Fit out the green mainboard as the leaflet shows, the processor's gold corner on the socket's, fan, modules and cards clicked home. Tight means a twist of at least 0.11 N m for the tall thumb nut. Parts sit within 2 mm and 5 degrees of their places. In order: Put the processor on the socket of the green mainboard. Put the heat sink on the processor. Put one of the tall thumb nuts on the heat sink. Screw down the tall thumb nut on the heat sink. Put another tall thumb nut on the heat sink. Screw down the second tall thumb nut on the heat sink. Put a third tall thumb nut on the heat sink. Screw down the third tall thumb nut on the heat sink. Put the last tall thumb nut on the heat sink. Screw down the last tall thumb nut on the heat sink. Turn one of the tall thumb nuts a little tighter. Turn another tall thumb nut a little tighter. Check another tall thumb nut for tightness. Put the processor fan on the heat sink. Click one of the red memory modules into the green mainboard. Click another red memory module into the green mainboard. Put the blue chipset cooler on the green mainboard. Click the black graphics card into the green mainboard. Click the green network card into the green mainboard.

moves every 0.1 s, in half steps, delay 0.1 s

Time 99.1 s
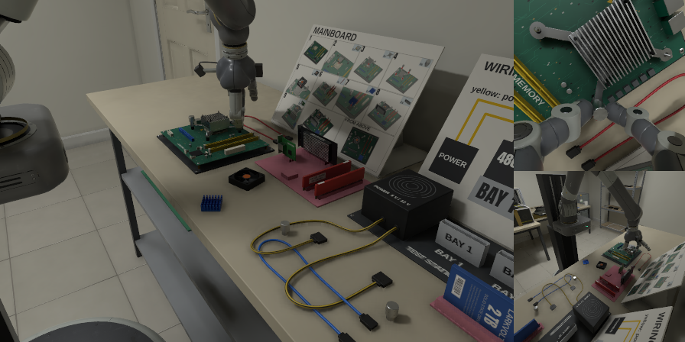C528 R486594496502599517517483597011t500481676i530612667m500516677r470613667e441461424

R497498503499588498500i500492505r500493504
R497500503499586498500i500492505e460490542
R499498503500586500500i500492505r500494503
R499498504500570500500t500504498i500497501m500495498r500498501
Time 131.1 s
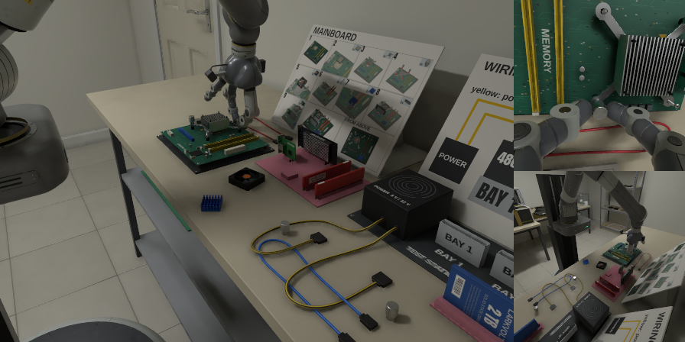C528 R486594497491599515451483586012t500480675i530624658m500516678r470624658e450468418

R497498499500590500500t500506498i500492507r500492506
R497498499500588500500i500492506r500492506
R497498499500588500500i500492506r500492506
R496498501500588500500i500492506r500492505
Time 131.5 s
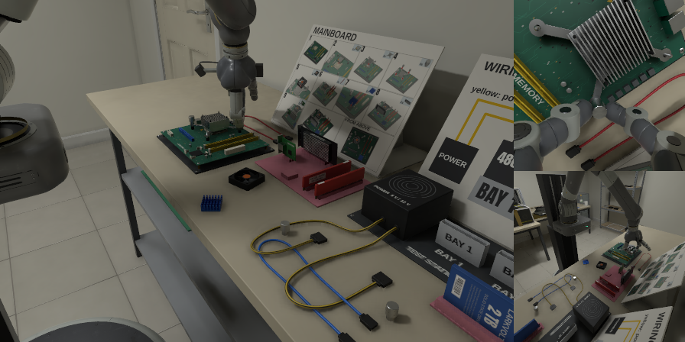C528 R486594497502599517517483597011t500481675i530614666m500515678r470614666e441461424

R494500502499588498500i500492505r500492505
R495500504499586498500i500495503r500492505
R495498504500588500500i500498501r500492505
R497498503500572500500t500503499m500495498r500497502
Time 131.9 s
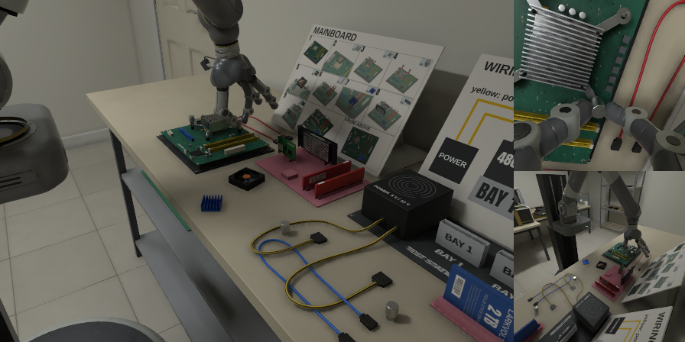C528 R486594496512599511575483564010t500481675i530606671m500515678r470605672e430458434

R498498505499538498500t500501500i500502499m500499500r500503498
R498500505499496498500t500499500m500501500r500506496
R501500502500450500500t500498500m500503500
R502500499500420500500t500496500m500504500
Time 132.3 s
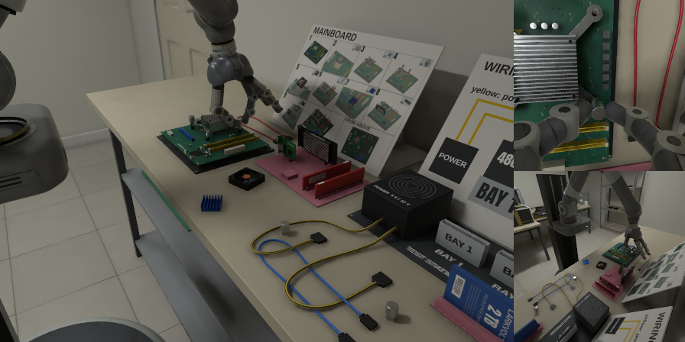C528 R485594497514599509584483552014t500479676i530608670m500516678r470606671e426458438

R503500497500410500500
R501500497500410500500m500502500
R502502499501412502500t500500499i500507495m500503500r500507495
R504500499501414502500t500501500i500510492r500512492
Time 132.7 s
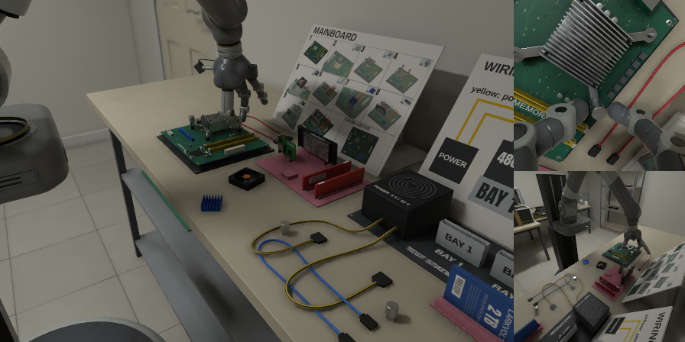C528 R485594497506599516532483593020t500476676i530608670m500519678r470608670e435459429

R504500499501412502500t500503500i500516487m500496500r500516488
R503500501500412500500t500504500
R503502501500410500500t500505500
R503500501501430502500t500505500m500497500
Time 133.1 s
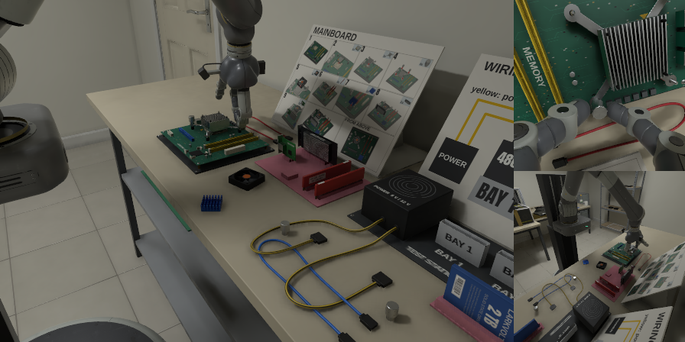C528 R486593497494599516465483592015t500479676i530623658m500517678r470622660e445464422

R502500499501466502500t500501499i500500501m500496498
R497500499500510500500t500503498i500494505m500491496r500499501
R497500499500556500500t500504498i500493506m500489495r500494505
R497500499500584500500i500490508m500490496r500491507
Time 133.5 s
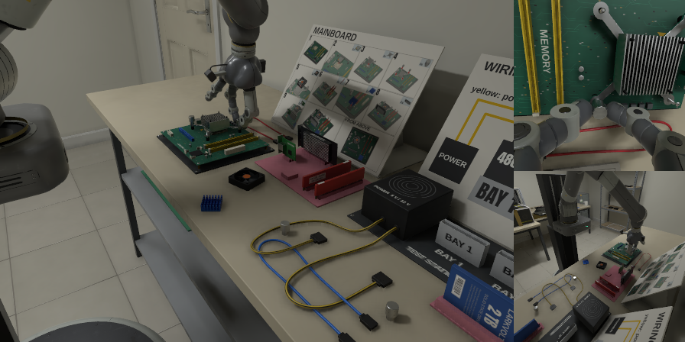C528 R486594497492599515454483587012t500480675i530621661m500516678r470621660e449467420

R497498499500590500500t500505499i500493505r500490507
R497498499500590500500i500495503r500492506
R497500499500588500500t500505498i500498501m500491497r500492505
R496500501500588500500i500501499r500492505
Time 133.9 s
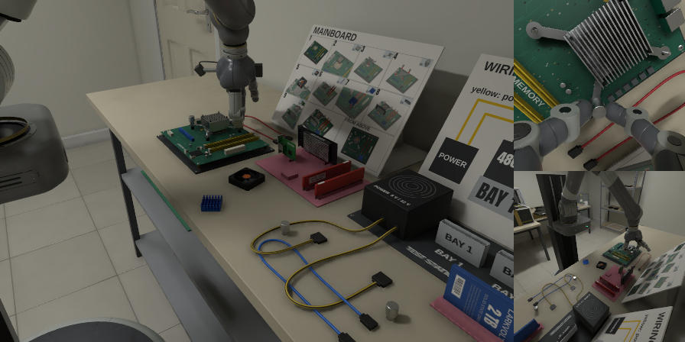C528 R486594497503599517520483597011t500481675i530606672m500515677r470611668e440461425

R496498501499588498500r500496503
R497498503499588498500r500495502
R495500504500586500500
R495500504500564500500i500505497r500501499
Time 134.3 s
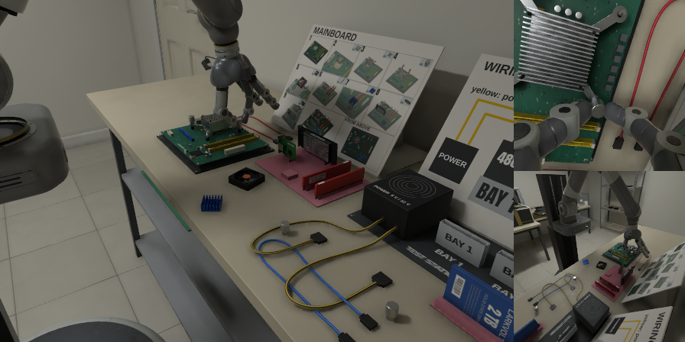C528 R486594496513599511577483562011t500480675i530603673m500514677r470604673e430458434

R498498505499528498500
hold
R501500502
Rm500493497
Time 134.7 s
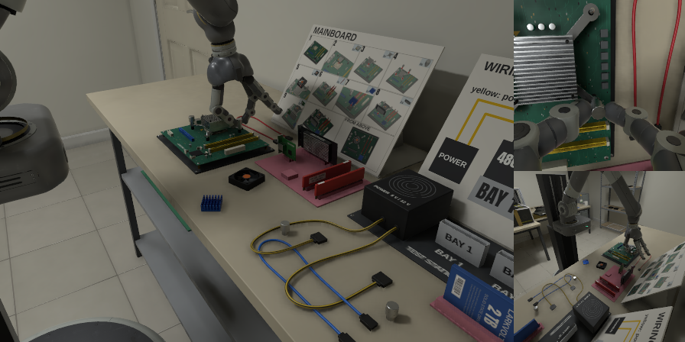C528 R486594496515599508588483545011t500480675i530608671m500515677r470602674e425458439

Rt500503499m500496499r500502499
Rt500499500i500499500m500501500r500499500
Rt500498500m500502500
Rt500497500m500503500
Rt500496500i500499501m500504500r500501500
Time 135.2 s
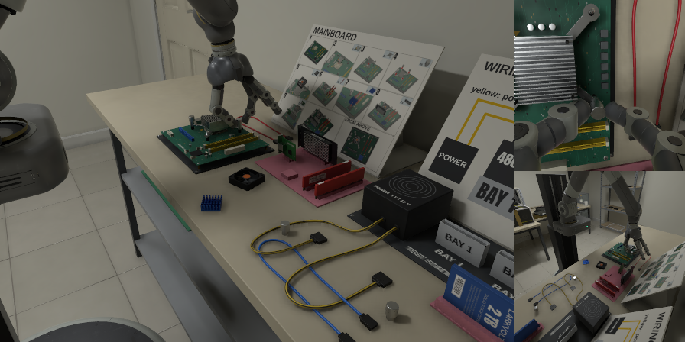C528 R486594497515598508588483545015t500478675i530606671m500516678r470601674e425458439

Ri500500501m500505500r500504498
Ri500504498r500507496
Rt500501500i500510493m500503500r500513491
R499482498t500497500i500508495m500505500
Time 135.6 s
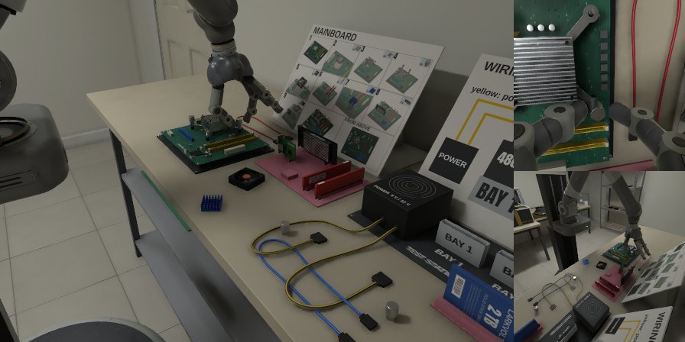C528 R486594497515598508588483545022t500475675i530607671m500521678r470606672e425458439

R499456498i500512490r500510492
R505448477i500510492r500510492
R511460443499502503500i500510492m500502500r500509492
R519476410499506504500i500506495r500507494
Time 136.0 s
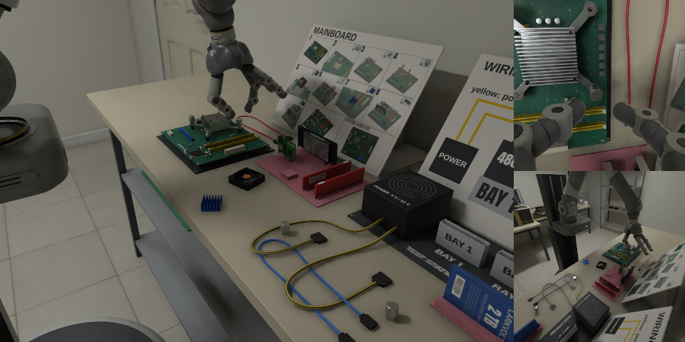C528 R486585493516598508588483545029t500473675i530621661m500525678r470619662e422454435

R523490394499506504500
R523498387497506503500
R525502387497506503500i500502498r500501499
R525500385498506505500
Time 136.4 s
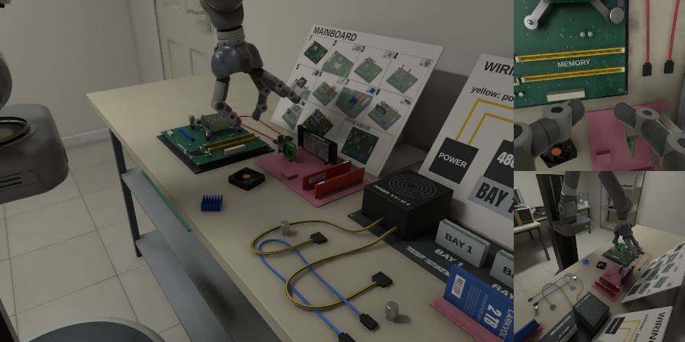C528 R491583469513599506590485541030t500472675i530623659m500526678r470624657e420450424

R525500385497506503500
R523500386497506503500
R523500386498506505500
R525500387499506503500
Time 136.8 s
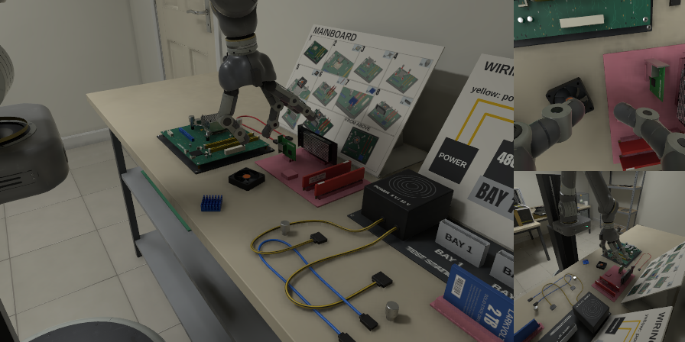C528 R497583443511599505592488537030t500472675i530623659m500526678r470624657e421448415

R525500387499506503500
R523500386497506503500
R525500385497506503500
R525500387497506503500
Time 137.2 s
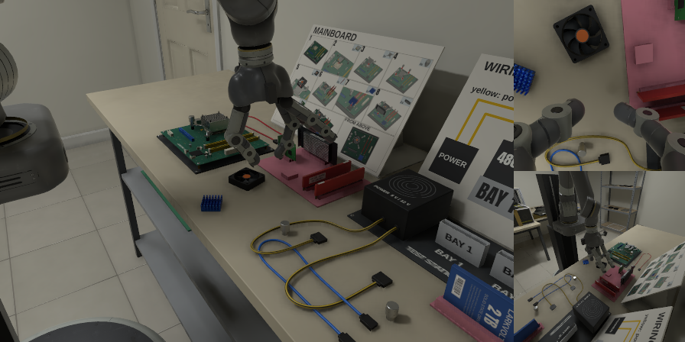C528 R502583418509600503594491533030t500472675i530623659m500526678r470624657e423448408

R523500387497506503500
R520510397499506503500
R518524415499506503500
R512538445
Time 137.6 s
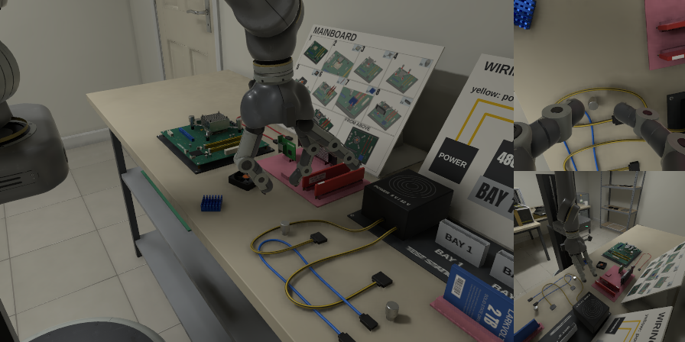C528 R507585394506600503595493529030t500472675i530623659m500526678r470624657e428450400

R503548480
R499536498
R499516503
hold
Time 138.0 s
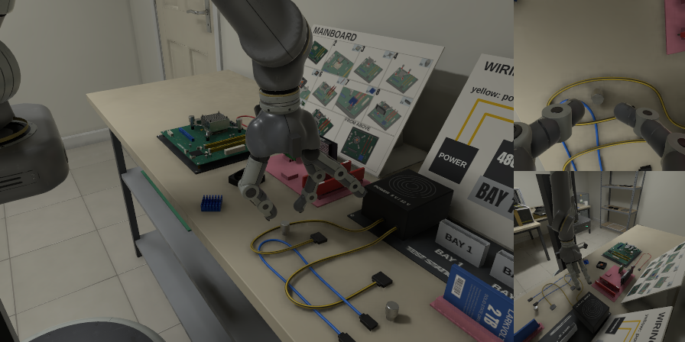C528 R508593389506600502596494528030t500472675i530623659m500526678r470624657e435454398

R500500500
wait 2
R500502500
R500518500
R502534499
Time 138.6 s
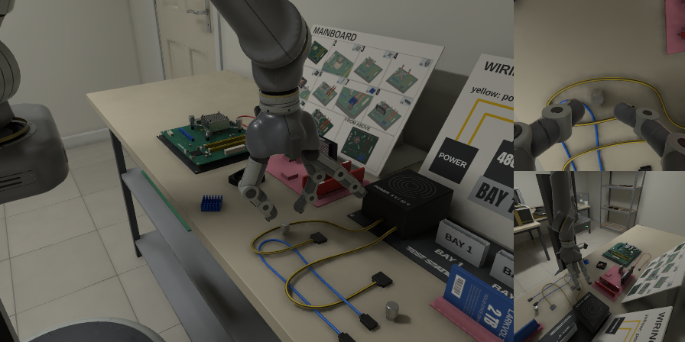C528 R508593389506600502596494528030t500472675i530623659m500526678r470624657e435454398

R502538499
R502532499t500503500i500502498m500497500
R498520501t500511500m500489500
hold
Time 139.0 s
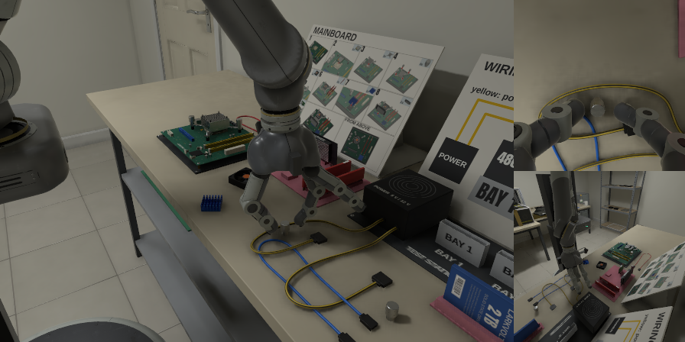C528 R509601389506600502596494528030t500472675i530623659m500525678r470624657e440458397

Rt500501500m500499500
Rt500504499i500501499m500495498r500496503
Rt500504498i500496503m500493497r500493506
Ri500494505m500492498r500492506
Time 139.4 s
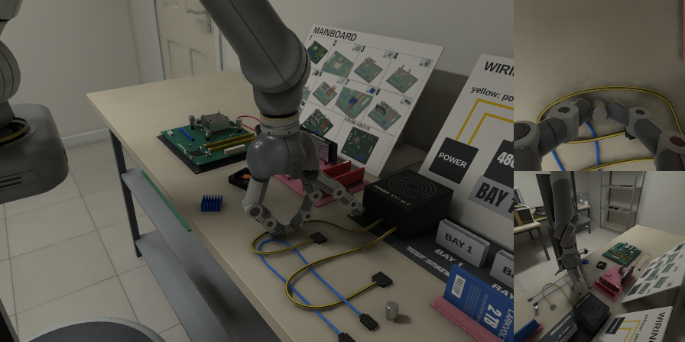C528 R509602389506600502596494528016t500479676i530622660m500519677r470624657e440458397

Rt500504499i500493505r500492506
R500496500i500496503m500495499r500492506
R500474500r500492505
R500448500i500501499r500492505
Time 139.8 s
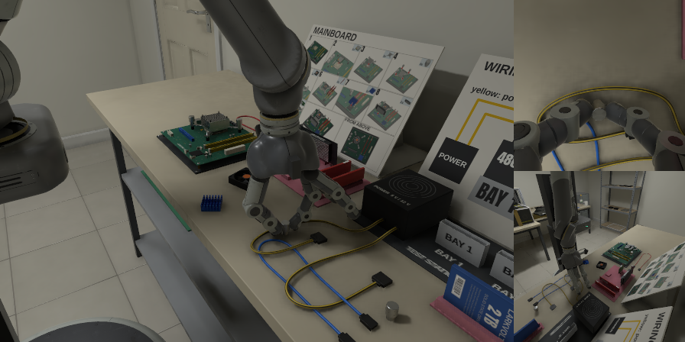C528 R509601389506600502596494528012t500481675i530611668m500516677r470614665e440458397

R498418505t500504499r500492505
R493402515501498502500
R479418548501494502500i500503498m500494498r500495503
R463448581500492500500r500495503
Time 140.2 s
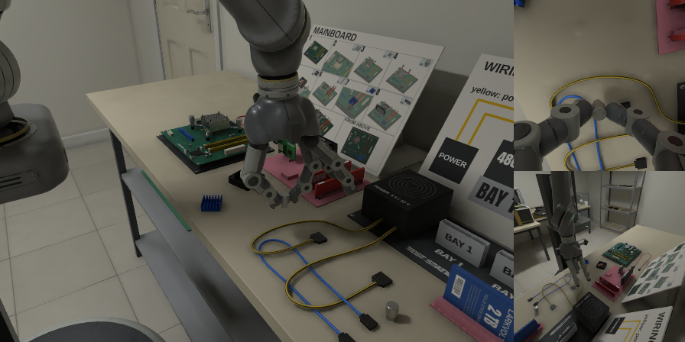C528 R508585391506600502596494529012t500481675i530607671m500516677r470605671e429451399

R454476604498490501500
R453492611499490503500
R453500611501490502500
R450500609501488502500
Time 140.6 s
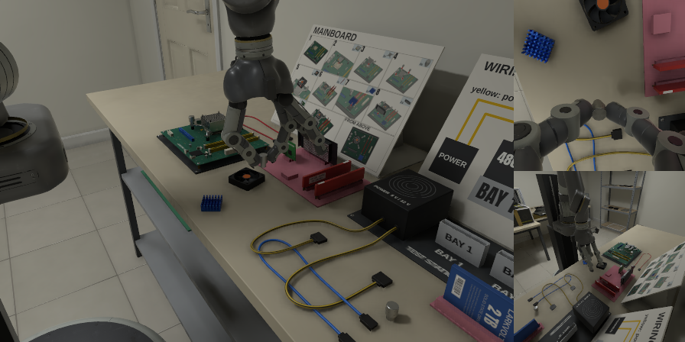C528 R498578412506600502593494536012t500481675i530609669m500516677r470601673e418446405

R450500609501488502500
R450500609501490502500
R452500609502490499500
R450500609502488499500
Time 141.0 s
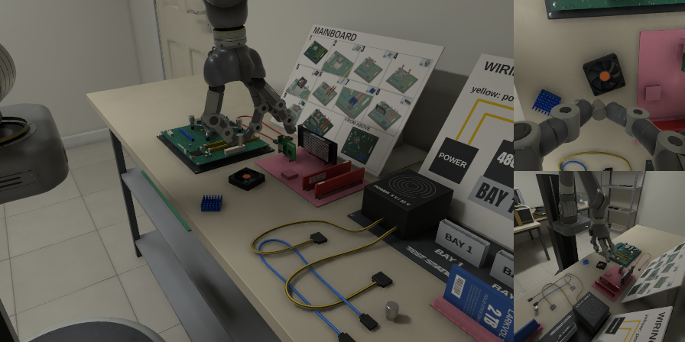C528 R487578436505600502590495543012t500481675i530610669m500516677r470600673e413445410

R450500609501488502500
R452500609501488502500
R452500609502490499500
R451502607502490499500
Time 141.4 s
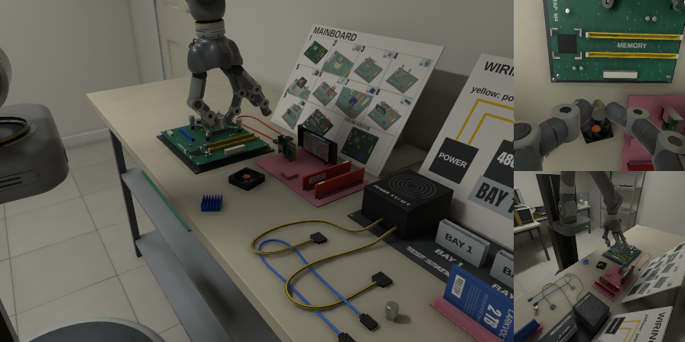C528 R476578461505600502586495551012t500481675i530610669m500516677r470600673e411445416

R457510598503490501500
R465522581501492502500e524514532
R479536548500494500500
R493546515502498499500
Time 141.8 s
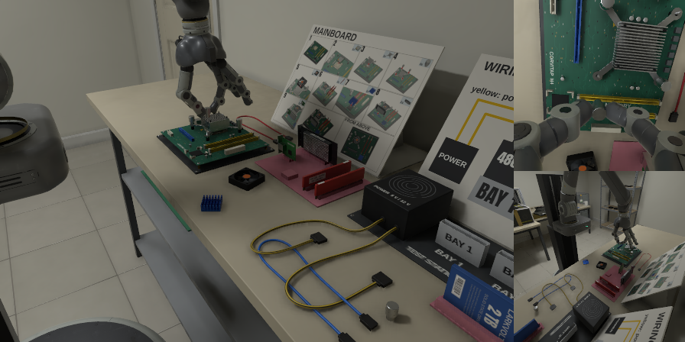C528 R466580482505600503582495557012t500481675i530610669m500516677r470600673e413447424

R500532500
hold
hold
hold
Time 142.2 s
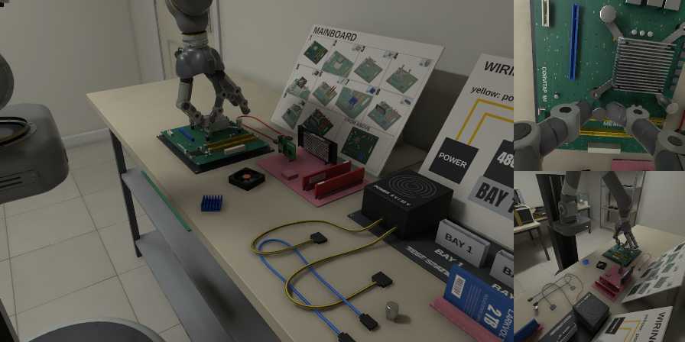C528 R465587484505600503581494558012t500481675i530610669m500516677r470600673e417449427

hold
R499510498
R499518496
R499518498500498500500
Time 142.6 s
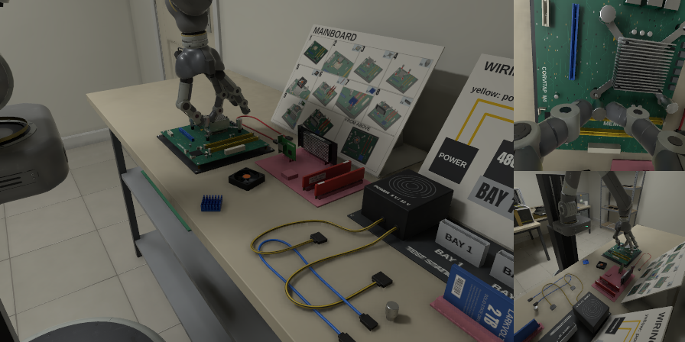C528 R465588484505600503581494558012t500481675i530610669m500516677r470600673e417449427

R500514500
R499510498
R500508500
R500506500
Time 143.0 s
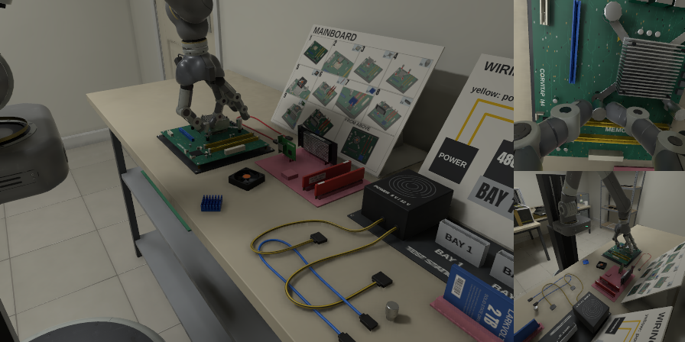C528 R465591484505600503581494558012t500481675i530610669m500516677r470600673e419450428

R500508500
R500508500
R500506500
R499504498
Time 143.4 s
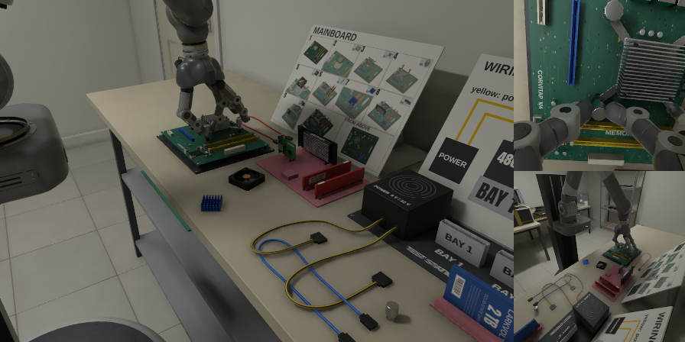C528 R465593484505600504581494558012t500481675i530610669m500516677r470600673e420451429

hold
hold
R499502498500544500500t500505498i500501499m500492497r500499501
R499502498500588500500i500499500m500491497r500497502
R500502500500600500500r500496502
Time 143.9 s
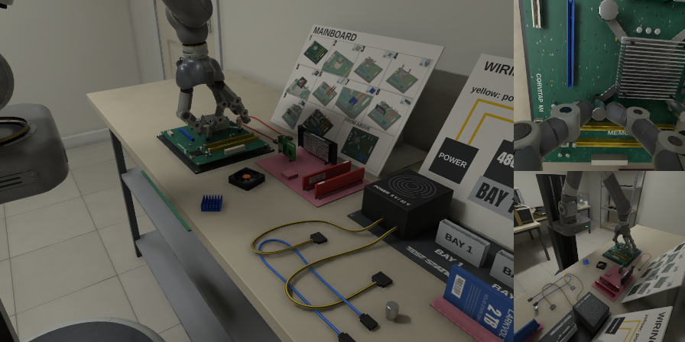C528 R465593484505600503588494547011t500481675i530609669m500516677r470600674e419451430

R500502500500600500500i500501499r500496502
R500502500500600500500r500497501
R500502500500602500500
R500502500500606500500
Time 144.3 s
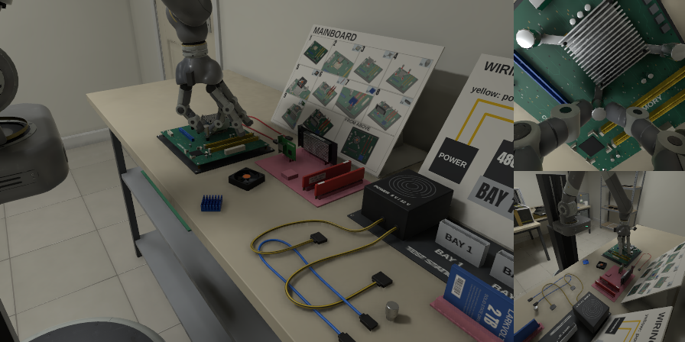C528 R465593484506600499595494471011t500481675i530603673m500515677r470596676e415452436

R500502500500608500500
R498502501494584496500t500503499i500502499m500496498
R499502503483542489500t500501500i500501500m500500501
R499502503481488490500t500499500m500502500
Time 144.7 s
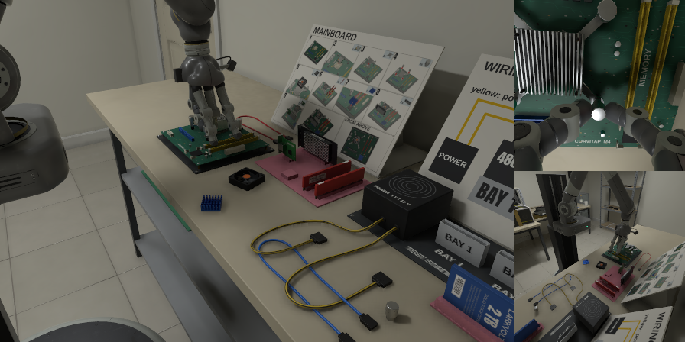C528 R465593484504600493549492413011t500481675i530603673m500515677r470595676e411453442

R498502501491432493500t500497500m500503500
R499502496499398496500i500499500
R499500496500390500500t500497500i500500501m500502500r500502499
R499500498500394500500i500503498r500504498
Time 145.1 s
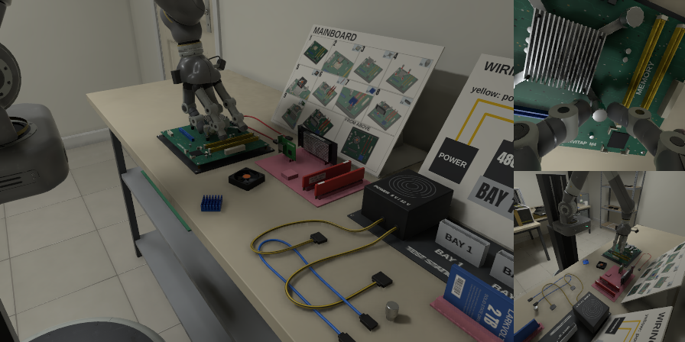C528 R465594484514598490579483441016t500478675i530603673m500518677r470595676e409453443

R499500498500402500500i500511493m500502500r500513493
R499498496500410500500t500504501i500522484m500496501r500528482
R501498497500414500500m500496501r500525483
R501500497500418500500t500504500i500512490
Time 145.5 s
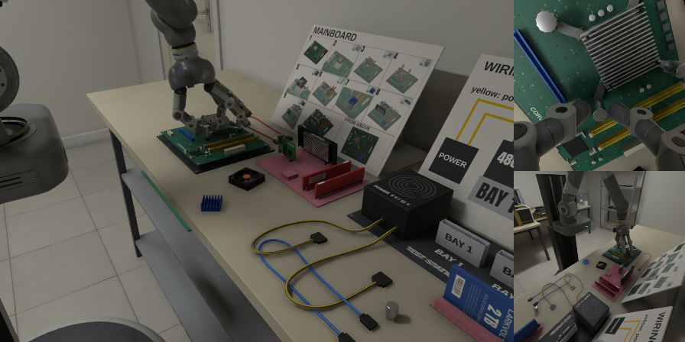C528 R465594484517598502598482513019t500477676i530613667m500519678r470608669e411450434

R501500497501434502500t500502499m500498499
R502500499501466502500t500504498i500499501m500494497r500501499
R500500500501506502500t500506497i500493506m500489495r500497503
R499500503500548500500t500506498m500490496r500493505
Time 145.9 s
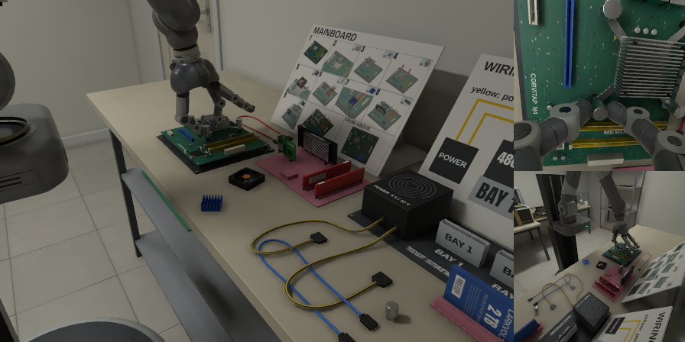C528 R465594484514598510580483557013t500480676i530624657m500516678r470621661e416449428

R499498503500574500500t500506498i500492506r500492506
R499498503500584500500i500492506r500492506
R499498503500588500500i500492506r500492505e484508533
R499498504499594498500i500492505r500492505
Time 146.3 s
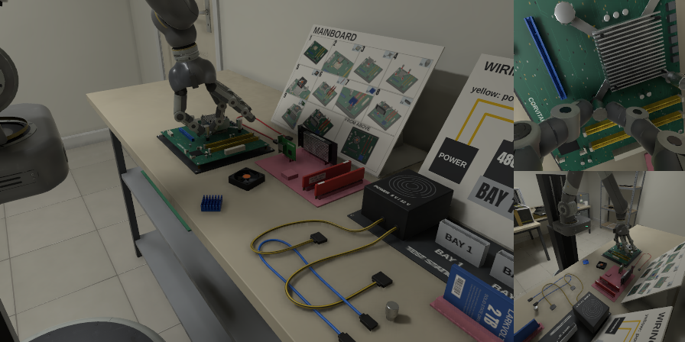C528 R465594484517599503598483512011t500481675i530615665m500516678r470613667e412450434

R501498504499602498500i500492505
R501498504499608498500i500493504r500493504
R503498503500610500500i500492504
R503498503500594500500t500504499i500497502m500494498r500497501
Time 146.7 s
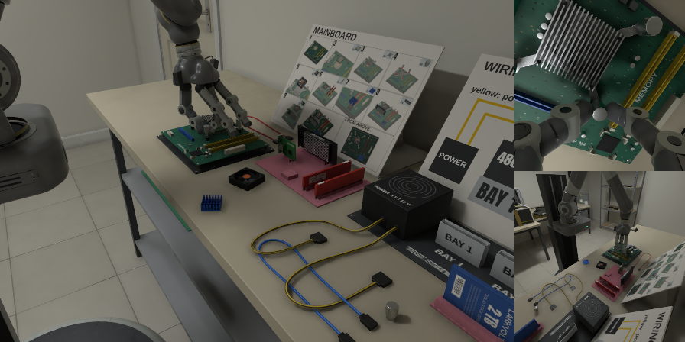C528 R465594484514599490578483440011t500481675i530606671m500515678r470605672e409453443

R503498501499552498500t500501500i500502499m500499500r500503498
R502498499499500498500t500499500i500505497m500501500r500505497
R501500497500444500500t500497500m500503500
R499500498500404500500t500496500m500503500r500502499
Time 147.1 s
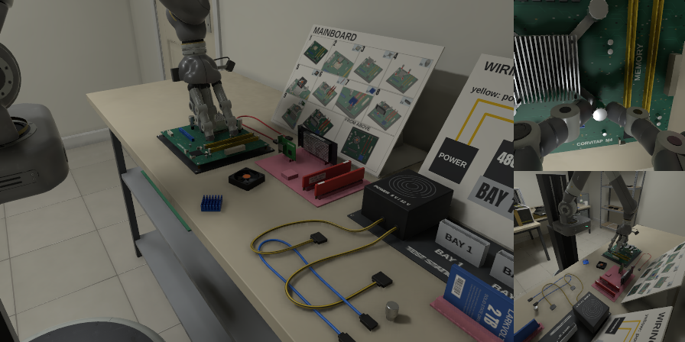C528 R465594484509598485549483414013t500480676i530605672m500517678r470604672e408455447

R499500496500390500500
R499498496500394500500t500499500i500504498m500503500r500504498
R499498498500402500500t500499500i500511493r500511493
R499500498500408500500t500503500i500517487m500496500r500518486
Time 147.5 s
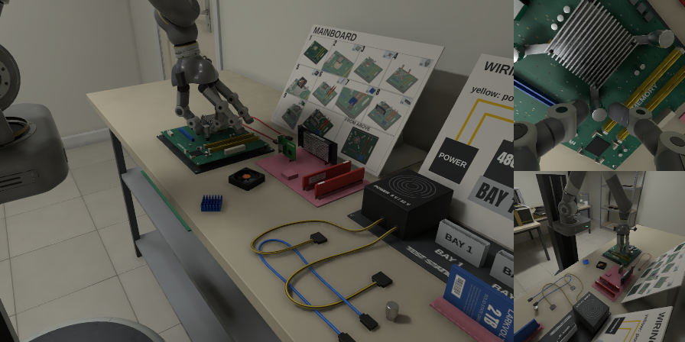C528 R465593484517598496595483474019t500477676i530607670m500519678r470607670e410451439

R501500497500414500500t500505500i500514489
R501500496501418502500m500495500
R501500497501428502500t500501500m500499500
R501500497500458500500t500502499i500499501m500495498r500499501
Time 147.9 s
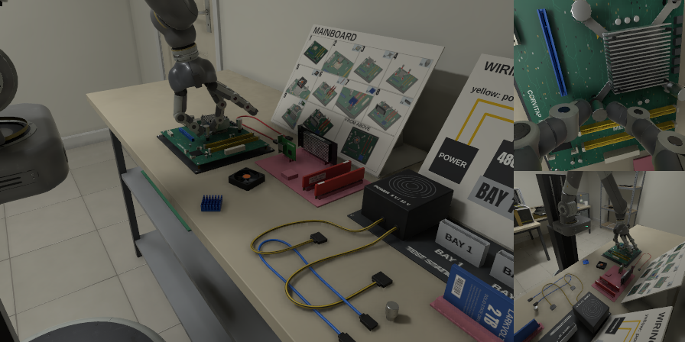C528 R465594484516598507590483541014t500480676i530624658m500517678r470623658e414449431

R500500500500496500500t500505498i500495505m500490496r500495504
R499500503501540502500i500493506r500493506
R499500503501570502500t500506498i500491507m500489496r500492506
R499498503500584500500t500506498i500490508r500492506
